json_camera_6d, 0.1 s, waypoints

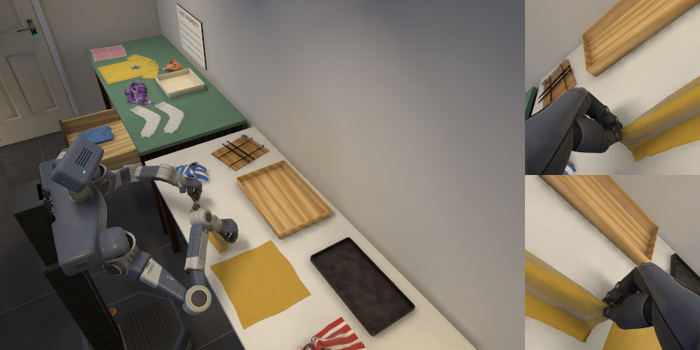R -153 271 1632, -1 75 66, 81 -38 44, 0, tips 14 40 125, 22 51 126, 4 50 126, -13 47 122, -27 49 109. L -321 112 1799, 0 75 66, -81 38 -44, 0, tips 15 -41 125, 21 -53 126, 5 -48 124, -12 -47 122, -27 -49 109. Base. Camera 2159, 0 -75 -66
{"right": {"position": [-0.153, 0.271, 1.632], "rotation": [-0.584, -0.538, 0.608, 0.812, -0.382, 0.442], "gripper": 0.000, "thumb": [0.014, 0.040, 0.125], "index": [0.022, 0.051, 0.126], "middle": [0.004, 0.050, 0.126], "ring": [-0.013, 0.047, 0.122], "little": [-0.027, 0.049, 0.109]}, "left": {"position": [-0.321, 0.112, 1.799], "rotation": [0.581, 0.539, -0.610, -0.814, 0.380, -0.439], "gripper": 0.000, "thumb": [0.015, -0.041, 0.125], "index": [0.021, -0.053, 0.126], "middle": [0.005, -0.048, 0.124], "ring": [-0.012, -0.047, 0.122], "little": [-0.027, -0.049, 0.109]}, "base": [0.000, 0.000, 0.000]}

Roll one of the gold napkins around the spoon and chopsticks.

{"right": {"position": [-0.155, 0.270, 1.629], "rotation": [-0.570, -0.545, 0.615, 0.822, -0.378, 0.427], "gripper": 0.000, "thumb": [0.020, 0.076, 0.106], "index": [0.019, 0.029, 0.115], "middle": [0.005, 0.040, 0.120], "ring": [-0.013, 0.048, 0.122], "little": [-0.027, 0.049, 0.109]}, "left": {"position": [-0.315, 0.107, 1.801], "rotation": [0.569, 0.542, -0.618, -0.822, 0.377, -0.427], "gripper": 0.000, "thumb": [0.020, -0.077, 0.106], "index": [0.019, -0.030, 0.116], "middle": [0.005, -0.042, 0.121], "ring": [-0.012, -0.047, 0.122], "little": [-0.028, -0.050, 0.109]}, "base": [0.000, 0.000, 0.000]}
